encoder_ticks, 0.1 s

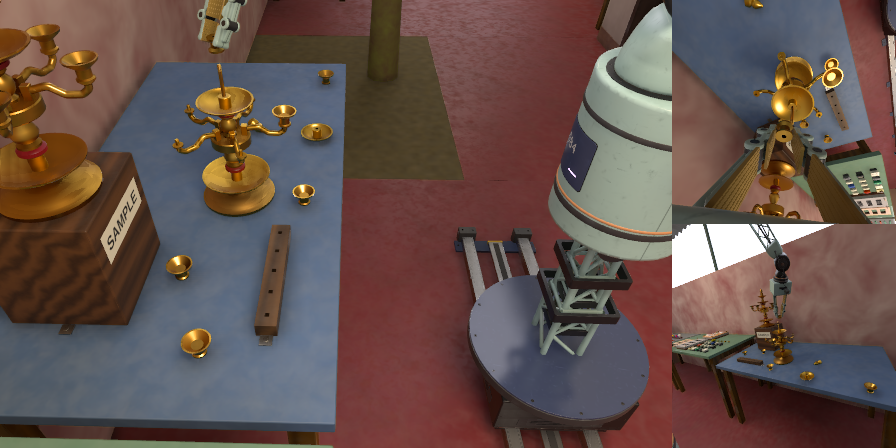R joints 16 37 103 48 37 -107, 870 -78 387, 31 38 -87, -79 61 -1, 30. Torso joints 217. Base. Camera 595 912 784, 3 -74 -67, -100 -4 0
2227,2473,3220,2592,2475,834,30,217,0,0,2048

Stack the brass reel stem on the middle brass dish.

2220,2473,3226,2607,2483,814,0,217,0,0,2048
